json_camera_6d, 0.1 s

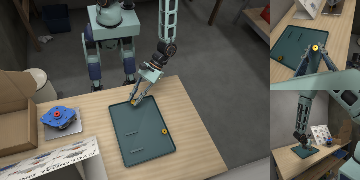R -4 46 859, -51 82 27, -76 -57 31, 24. Base. Camera 806, 8 -55 -83
{"arm": {"position": [-0.004, 0.046, 0.859], "rotation": [-0.403, 0.048, -0.914, -0.762, -0.571, 0.306], "gripper": 0.024}, "base": [0.000, 0.000, 0.000]}

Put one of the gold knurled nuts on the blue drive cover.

{"arm": {"position": [-0.049, 0.047, 0.835], "rotation": [-0.405, 0.043, -0.913, -0.757, -0.576, 0.309], "gripper": 0.000}, "base": [0.000, 0.000, 0.000]}
